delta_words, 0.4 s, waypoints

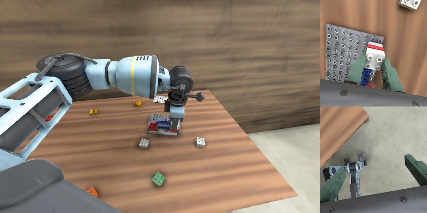R 405 254 -6, 1 100 0, 93 0 -36, 110. L 62 382 316, 0 100 0, -9 0 -100, 30. Base. Head 21 42. Camera 454, 0 67 74, 100 0 0

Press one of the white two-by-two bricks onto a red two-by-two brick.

R right 0 L left 1 down 4 tipaway 0 close 30 B500500500
